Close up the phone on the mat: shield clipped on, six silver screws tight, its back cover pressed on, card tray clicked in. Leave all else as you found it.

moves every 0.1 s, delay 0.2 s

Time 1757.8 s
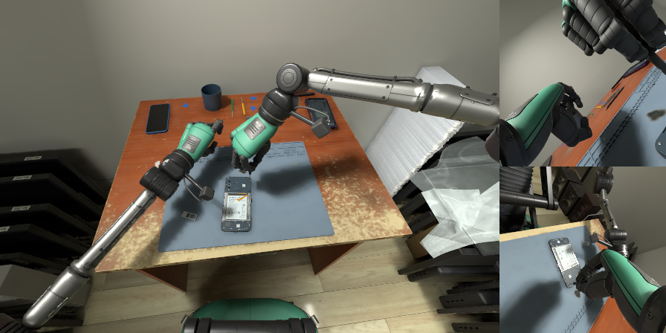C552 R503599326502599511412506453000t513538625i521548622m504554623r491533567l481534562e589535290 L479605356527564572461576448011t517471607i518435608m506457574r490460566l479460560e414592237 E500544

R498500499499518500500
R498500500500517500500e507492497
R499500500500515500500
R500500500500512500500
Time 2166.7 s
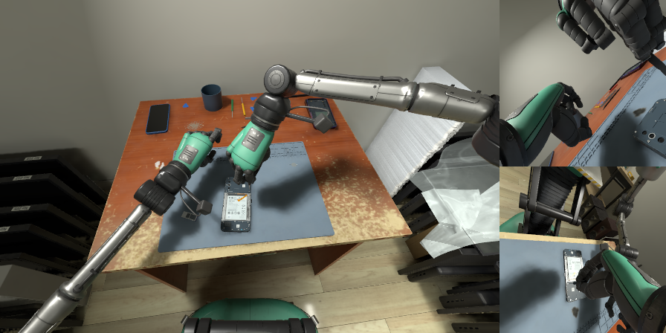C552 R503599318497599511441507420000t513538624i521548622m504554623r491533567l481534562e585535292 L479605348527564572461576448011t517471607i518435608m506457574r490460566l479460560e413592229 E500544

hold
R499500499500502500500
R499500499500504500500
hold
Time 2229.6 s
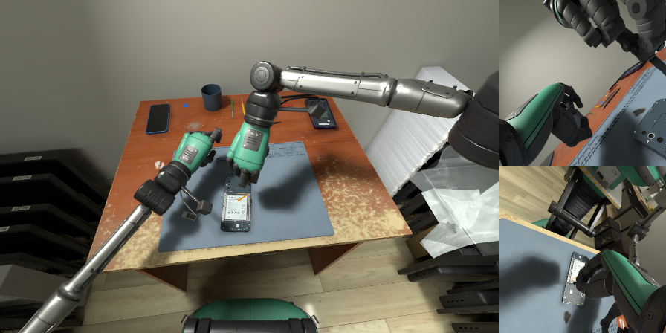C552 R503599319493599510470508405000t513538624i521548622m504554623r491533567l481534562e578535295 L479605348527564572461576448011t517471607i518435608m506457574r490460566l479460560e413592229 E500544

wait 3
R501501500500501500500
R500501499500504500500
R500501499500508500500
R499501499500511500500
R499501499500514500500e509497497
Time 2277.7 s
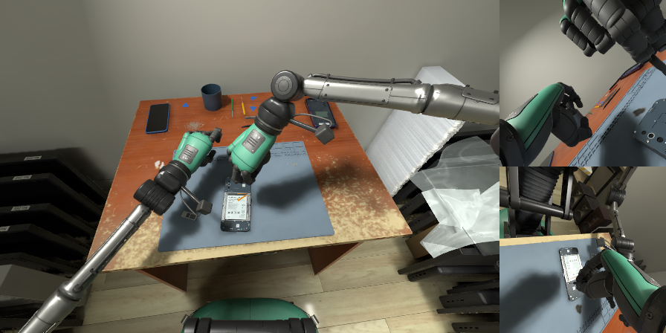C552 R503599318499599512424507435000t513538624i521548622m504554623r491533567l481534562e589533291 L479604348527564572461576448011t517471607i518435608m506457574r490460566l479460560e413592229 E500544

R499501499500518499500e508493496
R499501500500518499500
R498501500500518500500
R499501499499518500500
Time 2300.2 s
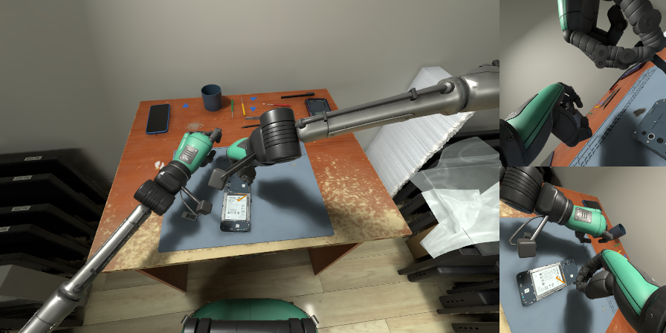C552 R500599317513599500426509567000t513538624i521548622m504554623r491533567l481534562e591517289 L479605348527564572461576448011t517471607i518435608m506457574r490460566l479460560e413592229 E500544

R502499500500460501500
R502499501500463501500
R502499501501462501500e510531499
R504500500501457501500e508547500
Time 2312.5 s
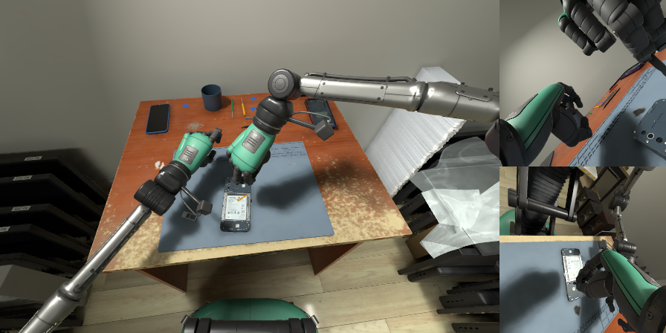C552 R503600318498599512433508426000t513538624i521548622m504554623r491533567l481534562e587533292 L479605348527564572461576448011t517471607i518435608m506457574r490460566l479460560e413592229 E500544

hold
R500500500
hold
hold
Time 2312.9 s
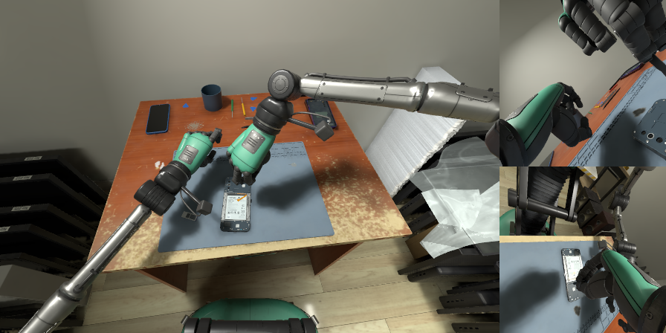C552 R503600318498599512433508426000t513538624i521548622m504554623r491533567l481534562e587533292 L479605348527564572461576448011t517471607i518435608m506457574r490460566l479460560e413592229 E500544

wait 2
R500499500
R500499500500501500500
R500499500500502500500
R500499499500503500500
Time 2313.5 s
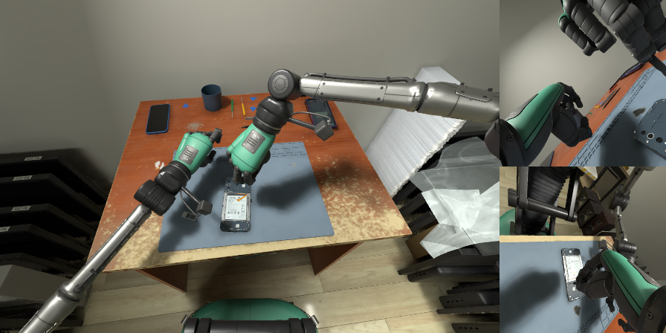C552 R503600318498599512433507426000t513538624i521548622m504554623r491533567l481534562e587533292 L479605348527564572461576448011t517471607i518435608m506457574r490460566l479460560e413592229 E500544

R500499499500504500500
hold
R500500500
hold
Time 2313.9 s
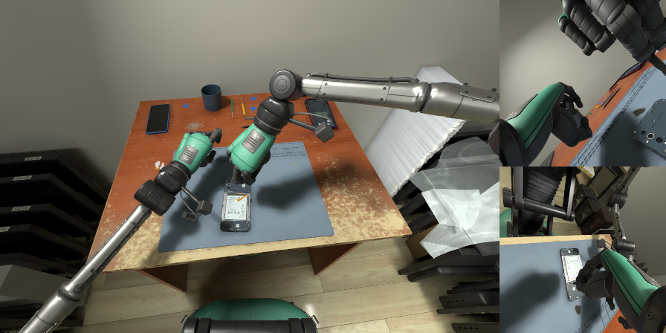C552 R503599318499599512430507429000t513538624i521548622m504554623r491533567l481534562e588533291 L479605348527564572461576448011t517471607i518435608m506457574r490460566l479460560e413592229 E500544

hold
R500500500500502500500
R500500499500504500500
hold
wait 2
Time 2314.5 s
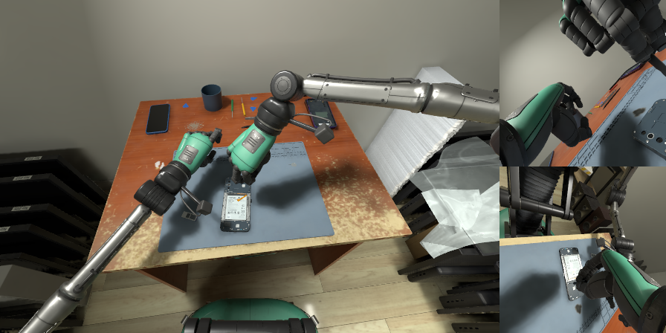C552 R503600318499599512428507431000t513538624i521548622m504554623r491533567l481534562e589533291 L479605348527564572461576448011t517471607i518435608m506457574r490460566l479460560e413592229 E500544

R500499500500502500500
R499499500500504500500
hold
R500500500
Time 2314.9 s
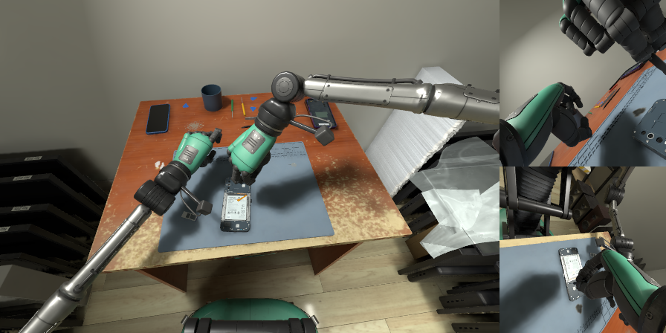C552 R503599318499599512426507433000t513538624i521548622m504554623r491533567l481534562e589533291 L479605348527564572461576448011t517471607i518435608m506457574r490460566l479460560e413592229 E500544

hold
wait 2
R500499499500502500500
R500499499500504500500
hold
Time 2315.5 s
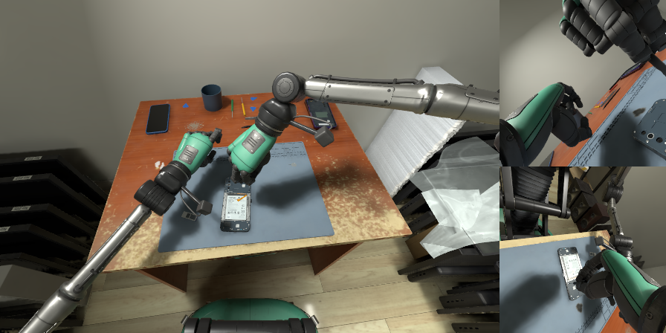C552 R503600318499599512425507435000t513538624i521548622m504554623r491533567l481534562e589533290 L479605348527564572461576448011t517471607i518435608m506457574r490460566l479460560e413592229 E500544

R500500500
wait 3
R499500500500501500500
hold
R500499500500498500500
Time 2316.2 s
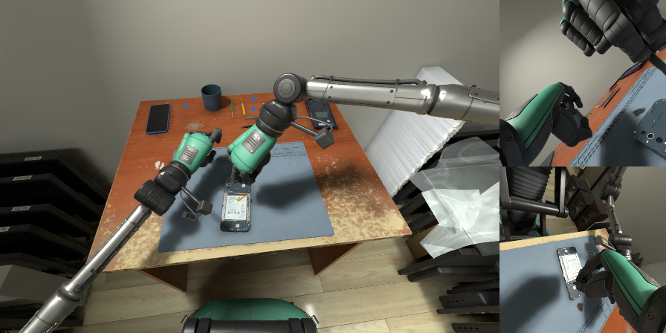C552 R503599318500599512423507437000t513538624i521548622m504554623r491533567l481534562e590533290 L479605348527564572461576448011t517471607i518435608m506457574r490460566l479460560e413592229 E500544

R501498500500492500500
R501498500500484500500e490499505
R501499501500476500500
R502499502501467500500
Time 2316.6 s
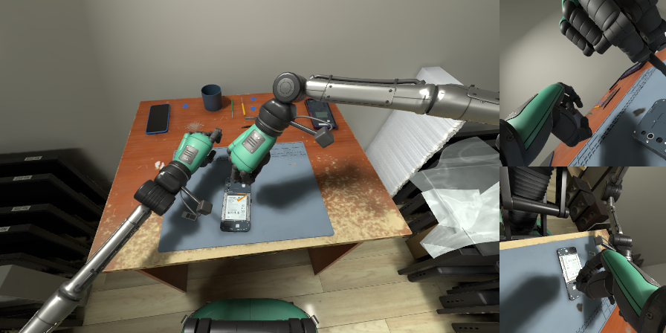C552 R503599318499599512427507432000t513538624i521548622m504554623r491533567l481534562e588533291 L479605348527564572461576448011t517471607i518435608m506457574r490460566l479460560e413592229 E500544

R502500502501460500500e472502511
R501500502501462500500
R501500502500470500500
hold
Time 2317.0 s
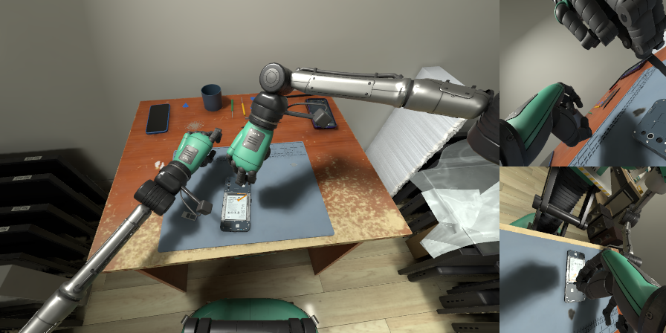C552 R503599319492599511471508405000t513538624i521548622m504554623r491533567l481534562e578533295 L479605348527564572461576448011t517471607i518435608m506457574r490460566l479460560e413593229 E500544

R500501500500497500500
R500501499500505499500
R500501499500507499500
R500500499500505500500
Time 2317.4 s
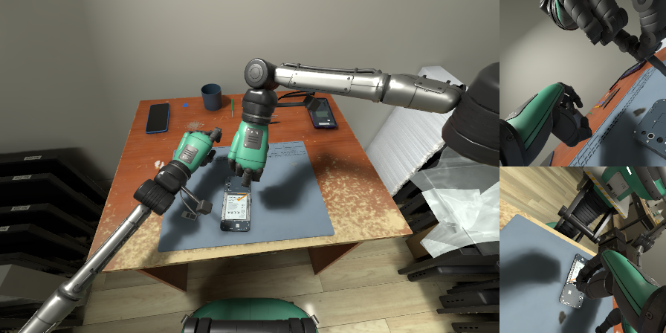C553 R504599319491599509483508402000t513538624i521548622m504554623r491533567l481534562e576534296 L479604348527564572461576448011t517471607i518435608m506457574r490460566l479460560e413592229 E500544

hold
hold
R500500500
hold
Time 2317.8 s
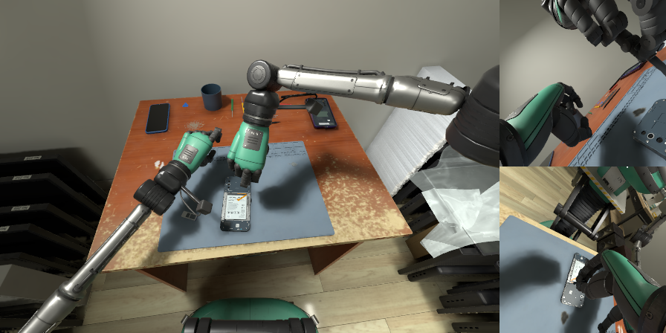C553 R504599319492599510478508403000t513538624i521548622m504554623r491533567l481534562e577534295 L479604348527564572461576448011t517471607i518435608m506457574r490460566l479460560e413592229 E500544

R500500500500501500500
R500500500500503500500
R500500500500503500500
R500499500500502500500
R500499499
hold
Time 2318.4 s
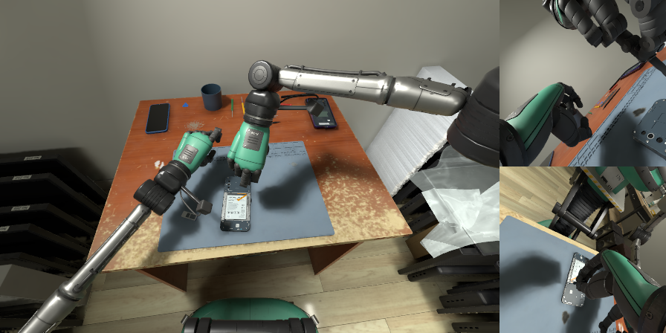C553 R504599319492599510475508404000t513538624i521548622m504554623r491533567l481534562e577534295 L479604348527564572461576448011t517471607i518435608m506457574r490460566l479460560e413592229 E500544

hold
R500500500500502500500
R500500500500503500500
R500500500500503500500
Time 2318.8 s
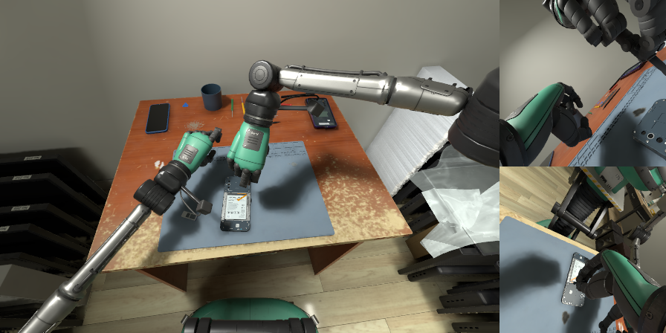C553 R503599319492599510474508404000t513538624i521548622m504554623r491533567l481534562e578534295 L479604348527564572461576448011t517471607i518435608m506457574r490460566l479460560e413592229 E500544

hold
hold
R500500500500502500500e501496500
R500500499500504500500
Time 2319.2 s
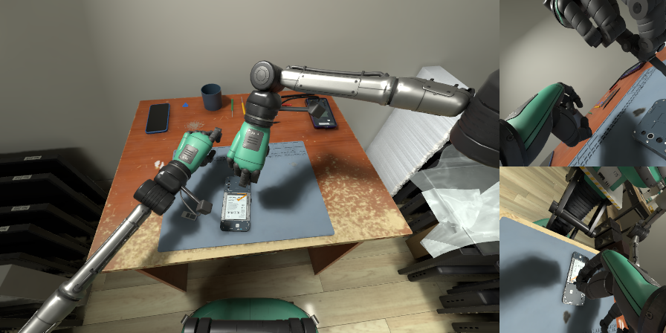C553 R503599319493599510471508405000t513538624i521548622m504554623r491533567l481534562e578534295 L479604348527564572461576448011t517471607i518435608m506457574r490460566l479460560e413592229 E500544

hold
hold
R500499500
hold
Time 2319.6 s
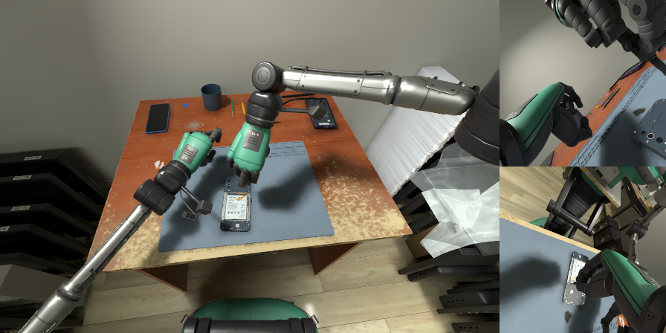C553 R504599318493599511468508406000t513538624i521548622m504554623r491533567l481534562e579533295 L479604348527564572461576448011t517471607i518435608m506457574r490460566l479460560e413592229 E500544

hold
hold
R500500500
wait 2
R500500500
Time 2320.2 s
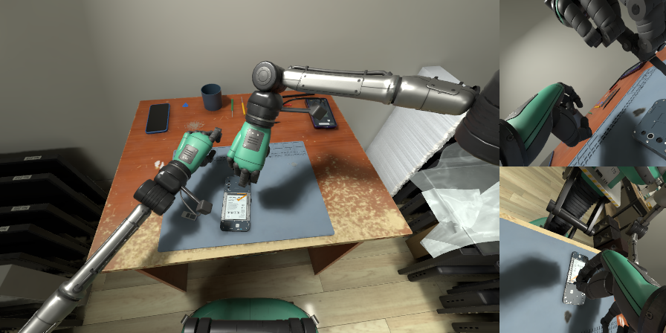C553 R504599319493599511468508406000t513538624i521548622m504554623r491533567l481534562e579533295 L479604348527564572461576448011t517471607i518435608m506457574r490460566l479460560e413592229 E500544

hold
hold
hold
hold
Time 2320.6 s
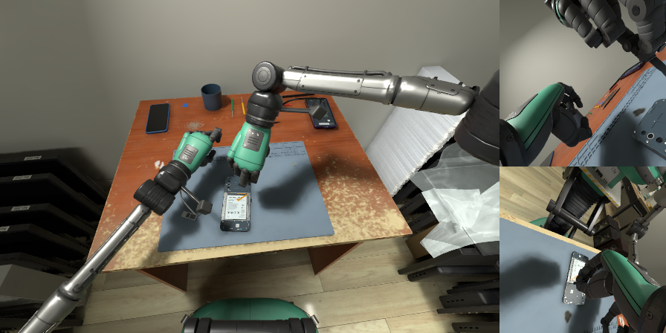C553 R504599319493599511468508406000t513538624i521548622m504554623r491533567l481534562e579533295 L479604348527564572461576448011t517471607i518435608m506457574r490460566l479460560e413592229 E500544

R500499500
R500499500500501500500
R500499499500502500500
R500499499500503500500
R500500499500504500500
R500500500500503500500
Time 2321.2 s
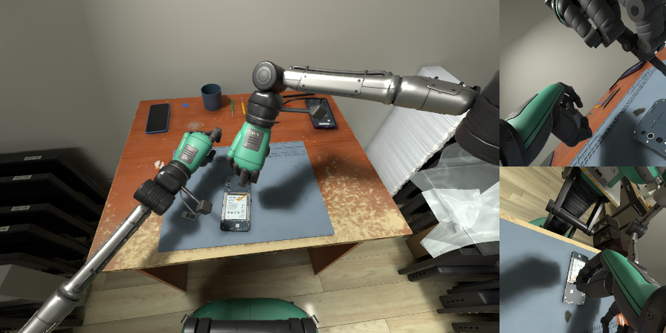C553 R504599318493599511466508406000t513538624i521548622m504554623r491533567l481534562e580533294 L479604348527564572461576448011t517471607i518435608m506457574r490460566l479460560e413592229 E500544

R500500500
hold
hold
hold
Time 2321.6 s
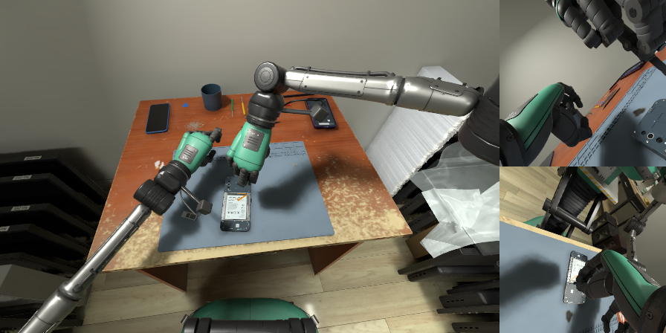C553 R503599318494599511463508407000t513538624i521548622m504554623r491533567l481534562e580533294 L479604348527564572461576448011t517471607i518435608m506457574r490460566l479460560e413592229 E500544

R500501500
hold
hold
hold
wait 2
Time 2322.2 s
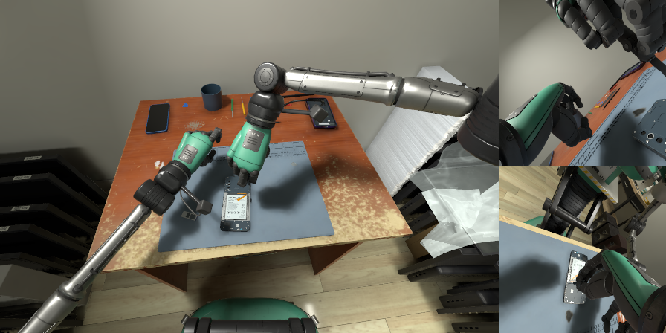C552 R503599319494599511463508407000t513538624i521548622m504554623r491533567l481534562e580534294 L479604348527564572461576448011t517471607i518435608m506457574r490460566l479460560e413592229 E500544

hold
R500499499
R500498500
R500498500500501500500
R500499500500502500500
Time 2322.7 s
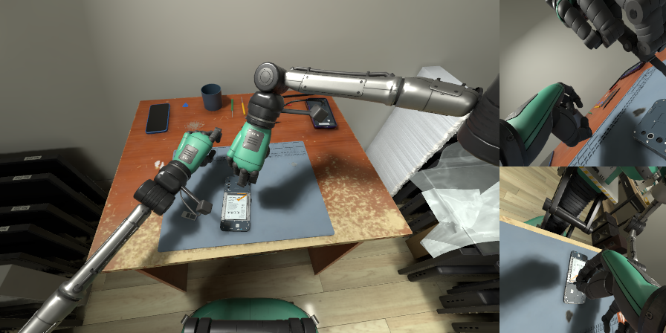C552 R503599318494599511463508407000t513538624i521548622m504554623r491533567l481534562e580533294 L479604348527564572461576448011t517471607i518435608m506457574r490460566l479460560e413592229 E500544

R500500499500504500500
R500500500500504500500
R500500500500503500500
hold
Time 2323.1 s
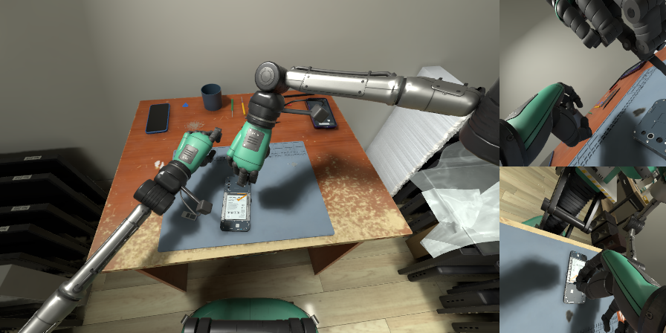C553 R503599318494599511460508409000t513538624i521548622m504554623r491533567l481534562e581533294 L479604348527564572461576448011t517471607i518435608m506457574r490460566l479460560e413592229 E500544

hold
R500500499500502500500
R500500499500504500500
hold
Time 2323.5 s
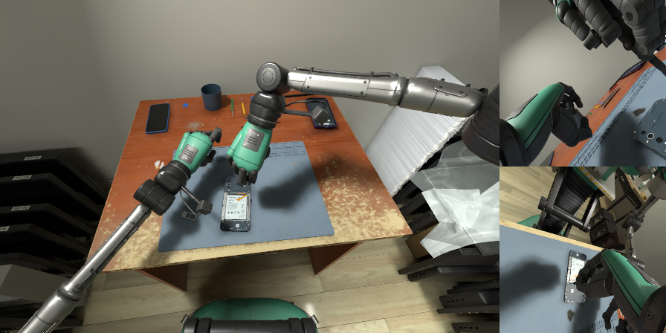C553 R503599318494599511458508410000t513538624i521548622m504554623r491533567l481534562e581534294 L479604348527564572461576448011t517471607i518435608m506457574r490460566l479460560e413592229 E500544

hold
R500500500500502500500
R500500500500504500500
R500499500
